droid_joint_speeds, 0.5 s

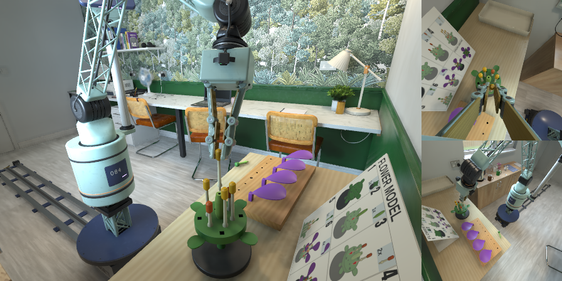R joints 0 33 90 -28 55 92, 873 -134 273, 9 -39 -92, -97 -24 1, 14. Torso joints 31. Camera 1133 -546 493, -53 76 -37, 83 56 -4

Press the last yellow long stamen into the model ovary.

[0.04, 0.09, -0.01, -0.01, -0.03, 0.13, 1.00, 0.000]
